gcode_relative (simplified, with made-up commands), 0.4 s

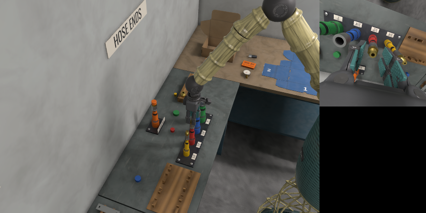R 693 -196 220, 0 0 -100, 14 99 0, 44. Base. Camera 555 838 1388, 20 -66 -72, -97 -25 -4

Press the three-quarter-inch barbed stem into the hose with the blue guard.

G91 G1 X20.1 Y-57.9 Z20.7
